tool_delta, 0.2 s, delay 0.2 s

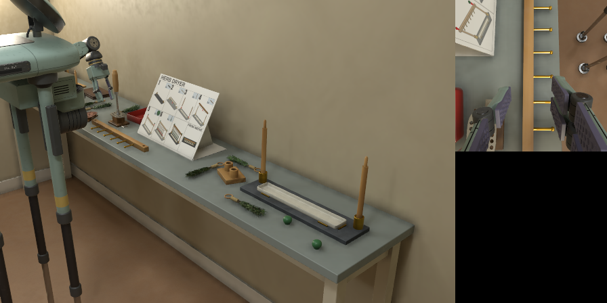R -557 717 2289, 28 91 -32, -75 0 -66, 46. Base. Camera 892, 0 40 92, 100 -1 0

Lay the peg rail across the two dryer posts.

R501498537500500500500 B500500500
